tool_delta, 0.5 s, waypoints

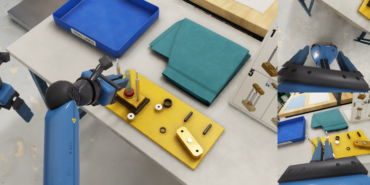R -64 735 534, 52 59 62, 77 0 -64, 11. L -366 780 471, 11 99 4, 91 -8 -41, 94. Base. Camera 912, -2 83 56, 100 2 0

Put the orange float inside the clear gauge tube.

R510479489501500499490 B500500500
